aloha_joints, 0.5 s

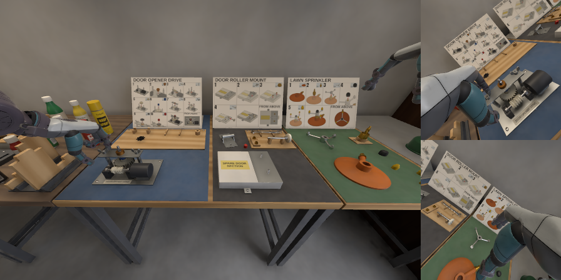R joints 105 78 -32 92 -100 91 -172, 684 -628 304, 0 0 -100, 100 0 0, 119, tips 21 -14 152, 30 130 154, 6 130 155. L joints 128 81 -86 121 76 -59 27, 681 363 104, 6 -1 -100, -95 31 -6, 33, tips 22 -24 153, 21 -100 155, 8 -55 92. Torso joints 285. Base. Head -5 34. Camera 266 -6 430, 82 -7 -57, -8 -100 0
[2.240, 1.417, -1.498, 2.119, 1.334, -1.023, 0.466, 0.28, 0.022, -0.024, 0.153, 0.021, -0.100, 0.155, 0.008, -0.055, 0.092, 1.837, 1.369, -0.557, 1.604, -1.740, 1.592, -3.003, 1.00, 0.021, -0.014, 0.152, 0.030, 0.130, 0.154, 0.006, 0.130, 0.155, 0.285, 0.000, 0.000, 0.000, -0.079, 0.601]

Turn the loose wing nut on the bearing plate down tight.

[2.239, 1.437, -1.491, 2.146, 1.344, -1.026, 0.460, 0.16, 0.022, -0.023, 0.153, 0.022, -0.082, 0.153, 0.008, -0.055, 0.092, 1.835, 1.374, -0.556, 1.608, -1.736, 1.590, -3.002, 1.00, 0.021, -0.014, 0.152, 0.030, 0.130, 0.154, 0.006, 0.130, 0.155, 0.285, 0.000, 0.000, 0.000, -0.082, 0.600]
